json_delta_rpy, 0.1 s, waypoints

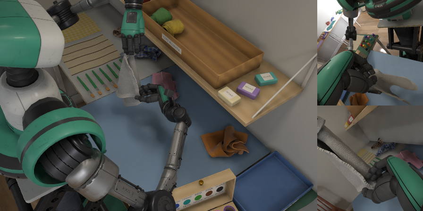R 380 56 244, -60 74 -30, 77 63 0, 23, tips 15 28 125, 21 66 125, 4 66 125, -13 67 121, -27 69 109. L 379 112 424, 0 1 -100, 62 79 0, 1, tips 19 -42 123, 21 -59 125, 4 -58 124, -12 -54 122, -27 -56 109. Base. Camera -26 -653 1092, 38 55 -75, 83 -56 1

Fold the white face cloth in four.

{"right": {"position": {"x": -3.7, "y": 1.4, "z": -1.3}, "rotation": {"roll": 0.1, "pitch": 0.1, "yaw": -0.1}, "grip": 0.23, "thumb": {"thumb_x": 0.0, "thumb_y": 1.0, "thumb_z": 0.0}, "index": {"index_x": 0.0, "index_y": 0.0, "index_z": 1.0}, "middle": {"middle_x": 0.0, "middle_y": -1.0, "middle_z": 1.0}, "ring": {"ring_x": 0.0, "ring_y": -0.1, "ring_z": 0.0}, "little": {"little_x": 0.0, "little_y": -1.0, "little_z": 0.0}}, "left": {"position": {"x": 0.4, "y": 0.3, "z": -0.8}, "grip": 0.00, "thumb": {"thumb_x": -2.7, "thumb_y": -10.5, "thumb_z": -4.2}, "index": {"index_x": 0.2, "index_y": 9.0, "index_z": -3.1}, "middle": {"middle_x": 0.2, "middle_y": 2.2, "middle_z": -0.9}, "ring": {"ring_x": 0.0, "ring_y": 0.1, "ring_z": 0.0}, "little": {"little_x": 0.1, "little_y": -0.9, "little_z": 0.0}}}
